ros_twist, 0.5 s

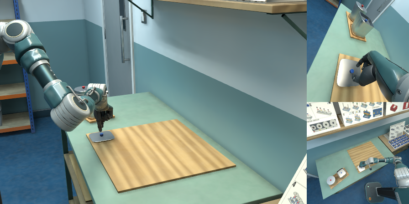R 312 -383 884, 0 -1 -100, 100 1 0, 16, tips 15 25 124, 15 69 126, 6 43 75, -10 40 66, -21 39 59. Base. Camera -1221 -682 1510, 95 4 -32, 3 -100 -2

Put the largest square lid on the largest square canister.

twist: {linear: {x: 0.004, y: 0.000, z: -0.001}, angular: {x: 0.00, y: 0.00, z: 0.00}}
gripper: {position: 0.016}
thumb: {thumb_x: 0.000, thumb_y: 0.000, thumb_z: 0.000}
index: {index_x: 0.000, index_y: 0.000, index_z: 0.000}
middle: {middle_x: 0.000, middle_y: 0.000, middle_z: 0.000}
ring: {ring_x: 0.000, ring_y: 0.000, ring_z: 0.000}
little: {little_x: 0.000, little_y: 0.000, little_z: 0.000}
cmd_vel: {linear: {x: 0.000, y: 0.000}, angular: {z: 0.000}}
